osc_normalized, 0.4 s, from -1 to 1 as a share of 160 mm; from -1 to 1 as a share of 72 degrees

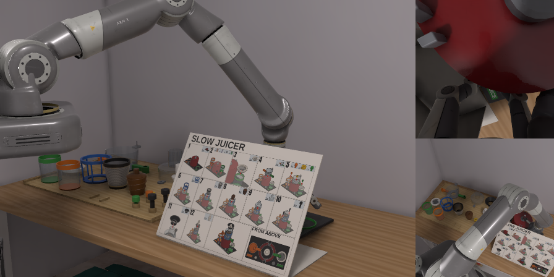R 670 5 56, 0 5 -100, 100 5 0, 8, tips 0 -15 176, 30 125 157, 0 15 180, -30 125 156. Base. Camera 63 -1300 595, 30 93 -22, 95 -31 -2

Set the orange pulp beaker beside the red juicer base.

[0.103, -0.006, 0.332, -0.001, -0.001, -0.001, 0.90, 0.000, 0.000, 0.000, 0.000, 0.000, 0.000, 0.000, -0.081, -0.032, 0.000, 0.000, 0.000, 0.000, 0.000, 0.000]
